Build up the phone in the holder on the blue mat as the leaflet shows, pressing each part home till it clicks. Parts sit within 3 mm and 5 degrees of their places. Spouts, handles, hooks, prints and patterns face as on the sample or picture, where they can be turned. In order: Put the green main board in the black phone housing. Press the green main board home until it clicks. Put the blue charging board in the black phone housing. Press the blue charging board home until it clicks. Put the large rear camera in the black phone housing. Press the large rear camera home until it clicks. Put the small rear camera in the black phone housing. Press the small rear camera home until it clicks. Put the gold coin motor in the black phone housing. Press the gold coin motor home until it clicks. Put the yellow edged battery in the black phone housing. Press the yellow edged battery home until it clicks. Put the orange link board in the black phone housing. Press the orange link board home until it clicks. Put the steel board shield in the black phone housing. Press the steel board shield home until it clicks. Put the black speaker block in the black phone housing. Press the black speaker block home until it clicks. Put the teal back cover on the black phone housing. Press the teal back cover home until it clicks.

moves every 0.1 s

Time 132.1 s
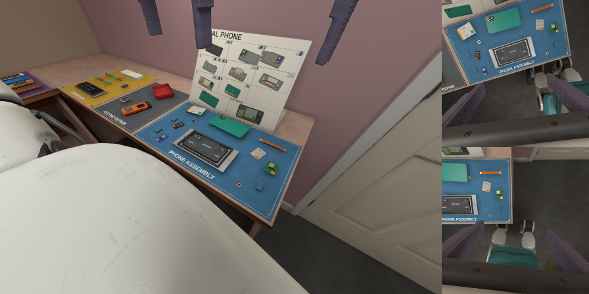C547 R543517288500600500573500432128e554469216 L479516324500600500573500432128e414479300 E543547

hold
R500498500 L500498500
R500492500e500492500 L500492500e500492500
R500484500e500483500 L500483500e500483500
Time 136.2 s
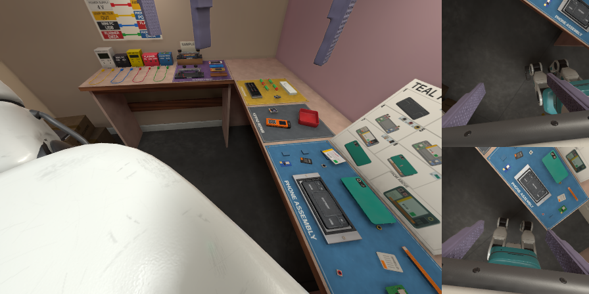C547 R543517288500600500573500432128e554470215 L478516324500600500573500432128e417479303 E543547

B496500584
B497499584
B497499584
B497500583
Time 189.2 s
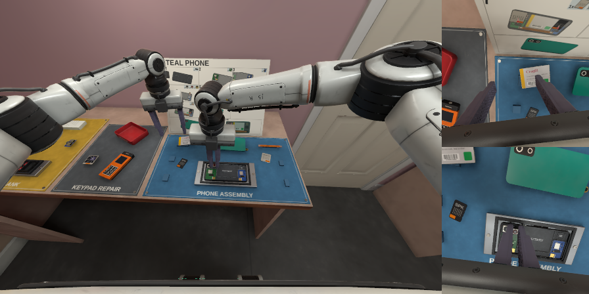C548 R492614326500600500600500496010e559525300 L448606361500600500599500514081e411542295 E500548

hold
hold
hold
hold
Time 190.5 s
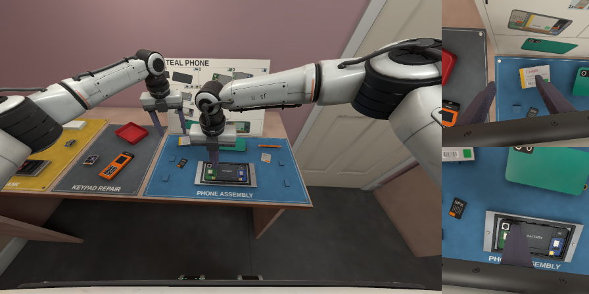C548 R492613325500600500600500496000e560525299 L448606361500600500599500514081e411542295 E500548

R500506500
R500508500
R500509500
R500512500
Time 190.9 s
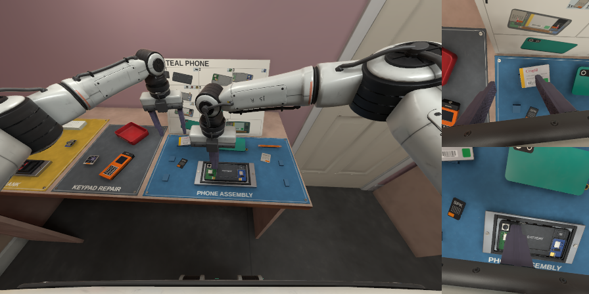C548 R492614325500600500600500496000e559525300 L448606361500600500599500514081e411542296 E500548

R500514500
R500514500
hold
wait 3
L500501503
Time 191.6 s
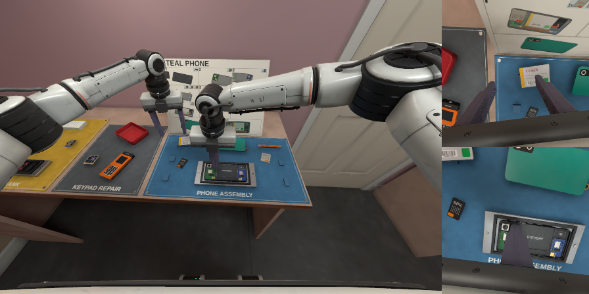C548 R492614325500600500600500496000e559526300 L448606361500600500599500514081e411542296 E500548

hold
hold
L499502502
hold
R500512500
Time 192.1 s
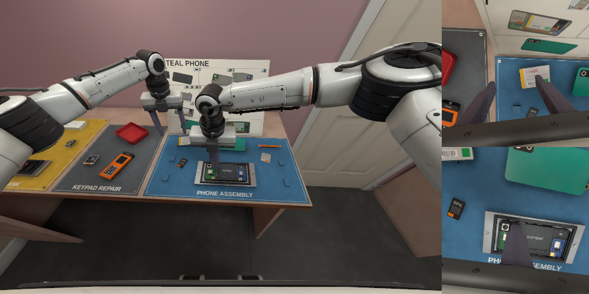C548 R492614325500600500600500496000e559526300 L448606361500600500599500514081e411542296 E500548

R500502500
R501492501500501500521
R506487505500509500500
R513487509500518500500 L503499499
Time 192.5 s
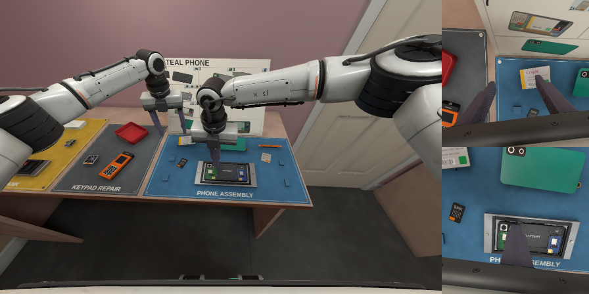C548 R494611326500600500599500486000e561524299 L448606361500600500599500514081e412542296 E500548

R520492514500526500500e513490497 L515504499
R525495518500532500500 L528511499
R527497519500535500500 L529515499e518503505
R527499519500536500500 L523515499
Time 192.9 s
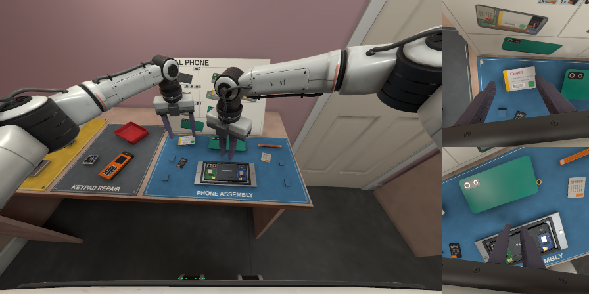C548 R505608334500600500581500441021e566520298 L458611361500600500599500514081e417543297 E500548

R526499519500536500500 L512509500
R525500519500536500500 L504504500
R526502519500535500500
R526503519500535500500
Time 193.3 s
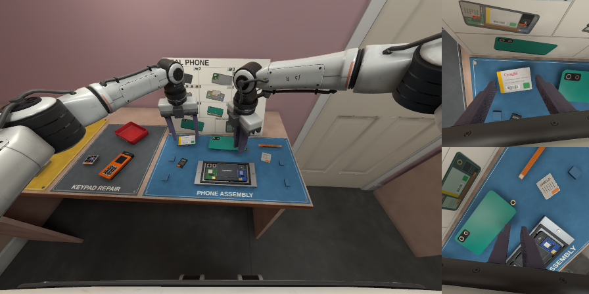C548 R516609342500600500538500408021e572521297 L460612361500600500599500514081e420544298 E500548

R526504518500534500500e507499499
R523505517500532500500
R518507514501525500500
R513509509501517499500
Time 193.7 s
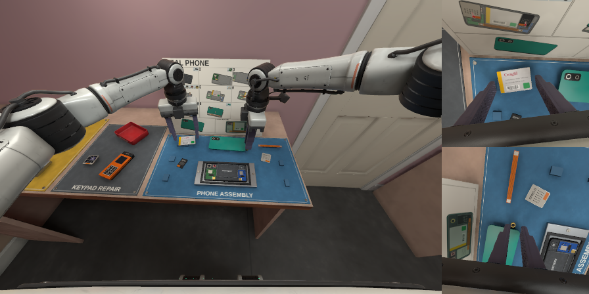C548 R525612349500600500496500400021e575522297 L460613361500600500599500514081e420544298 E500548

R507506505500509499500
hold
hold
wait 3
L500500499
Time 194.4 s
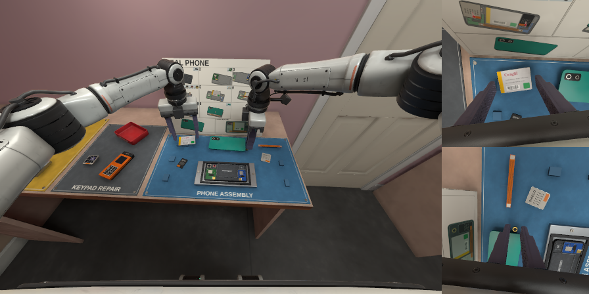C548 R526613350500600500491500400021e575523297 L460613361500600500599500514081e420544298 E500548

L500499498
hold
hold
hold
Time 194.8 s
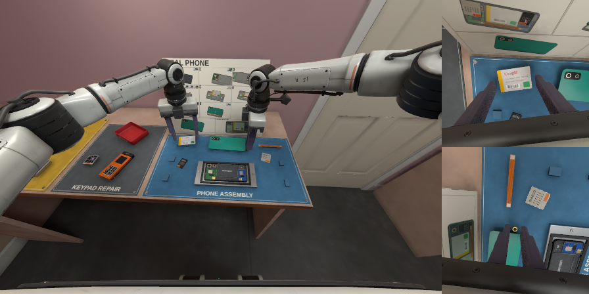C548 R526613350500600500491500400021e575522297 L460612360500600500599500514081e419544297 E500548

R501509500
R501516499
R500516499
R500510500
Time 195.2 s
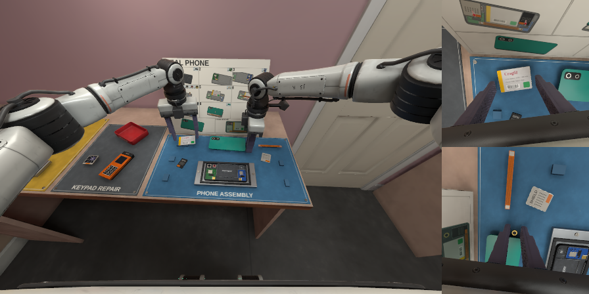C548 R527618349500600499491499400021e575525298 L460612360500600500599500514081e419544297 E500548

R500505500
hold
hold
R500500500500500500488
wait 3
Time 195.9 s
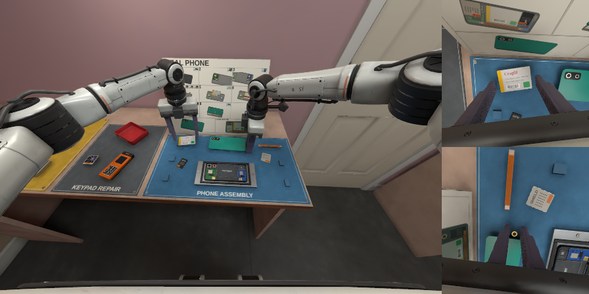C548 R527619349500600500491500400021e575526298 L460612360500600500599500514081e419544297 E500548

hold
hold
hold
R501498500501500500497
R503495500
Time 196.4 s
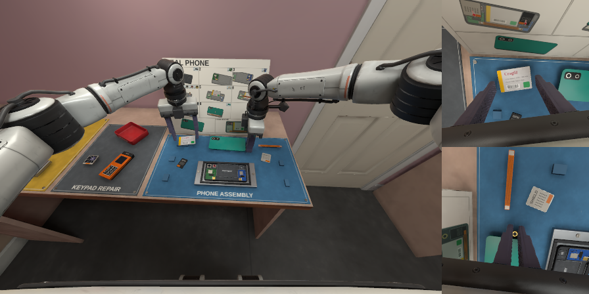C548 R527618349500600500491500400011e575526298 L460612360500600500599500514081e419544297 E500548

R503491500
R501487497
R496483488
R492481478
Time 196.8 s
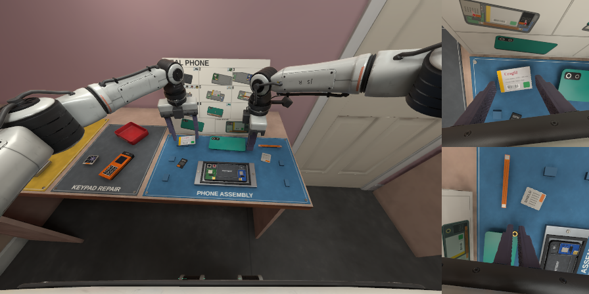C548 R526612346500600501491501400011e577522296 L460612360500600500599500514081e419544297 E500548

R487486465499500500500
R484493455e507482493
R485501457e505486494
R487506465e501493497
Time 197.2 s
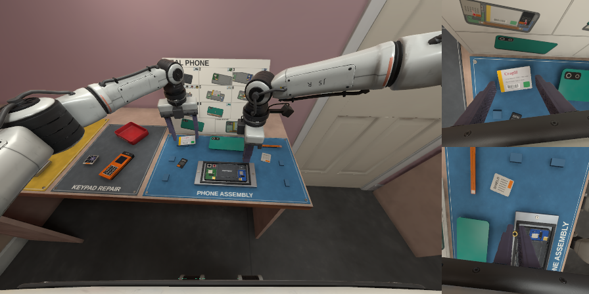C548 R520610328500600501491501400011e580514294 L460612360500600500599500514081e419544298 E500548

R492510479e499499500
R497510491
R499507497
L500501500
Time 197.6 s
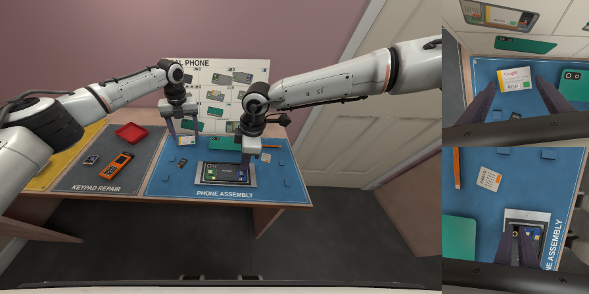C548 R519613324500600500491500400011e580514294 L460612360500600500599500514081e419544297 E500548

R500500500
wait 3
R499500500
R499501500
R499502500
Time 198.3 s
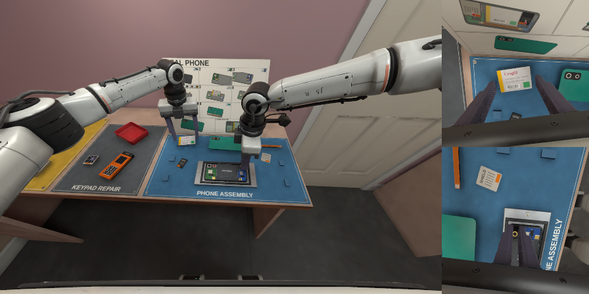C548 R518613324500600500491500400011e580515294 L460612360500600500599500514081e419544298 E500548

hold
R500501500500500500506
hold
hold
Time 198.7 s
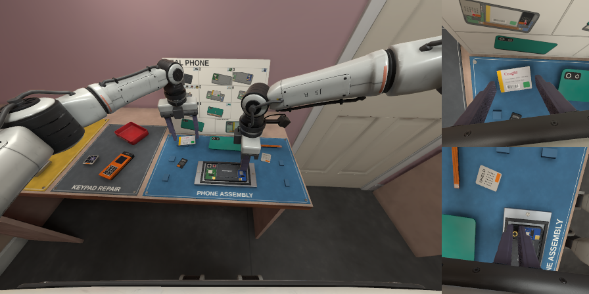C548 R518614324500600500491500400017e579515294 L460612360500600500599500514081e419544298 E500548

hold
hold
R500499500
R500498500
R497498499
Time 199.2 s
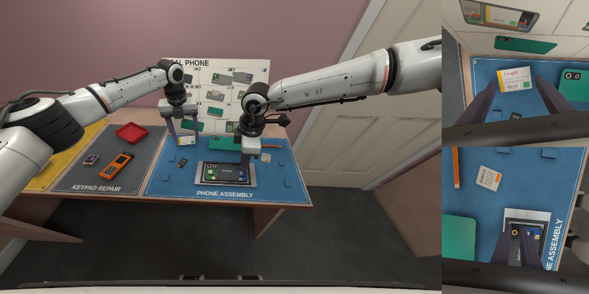C548 R518613324500600500491500400017e580515294 L460612360500600500599500514081e419544298 E500548

R494499498
R495500499
hold
hold
R500500500500500500483
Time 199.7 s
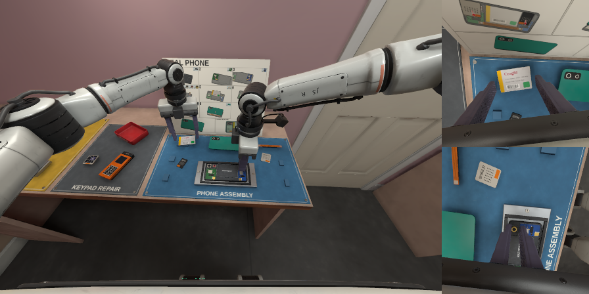C548 R517613324500600500491500400017e578515294 L460612360500600500599500514081e419544298 E500548

hold
hold
hold
hold
hold
